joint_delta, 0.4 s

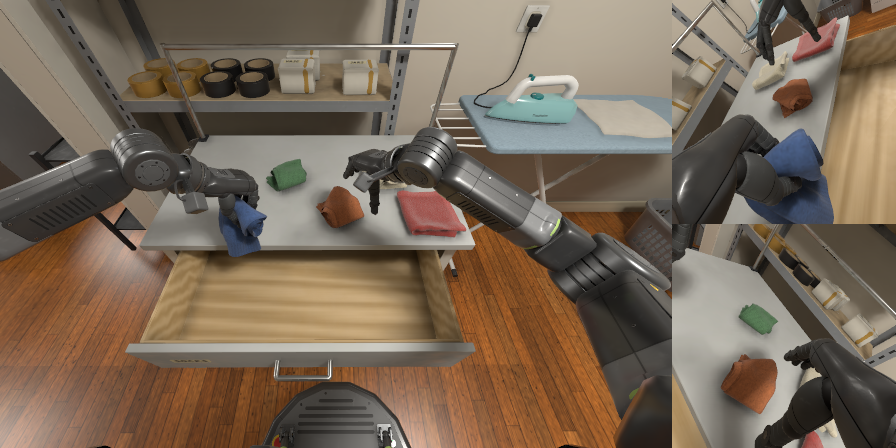R joints 61 33 -58 105 44 -68 32, 536 -58 960, 15 9 -98, 85 49 18, 96, tips 16 -12 123, 21 104 125, 4 106 125, -13 107 121, -28 104 103. L joints 73 60 -72 112 79 -58 4, 463 190 953, 1 0 -100, -68 74 0, 9, tips 18 -26 126, 20 -51 126, 3 -50 127, -13 -47 122, -27 -49 109. Torso joints 300. Base. Head 0 49. Camera 88 1 1386, 63 0 -77, 0 -100 0

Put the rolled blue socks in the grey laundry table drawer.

Rt500500500i500502500m500500500r500500500l500501500 L473504497546560510370491t499476493i499513495m501507496r500500499l500500501 B500500500
